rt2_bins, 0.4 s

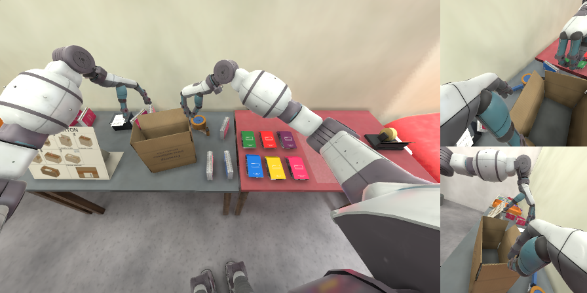R 697 -20 314, -5 26 -96, 48 85 20, 0, tips 21 47 153, 30 65 154, 6 65 154. L 782 216 330, -22 -7 -97, -81 57 14, 119, tips 21 14 152, 30 -129 154, 6 -130 155. Base. Head -14 52. Camera 121 -19 767, 60 -15 -78, -25 -97 0

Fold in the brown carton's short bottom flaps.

0 131 121 124 161 145 72 255 130 141 123 127 118 124 128 124 126 114 130 130 102 86 74 0 128 128 128 128 128 128 128 128 128 128 128 128 128 128
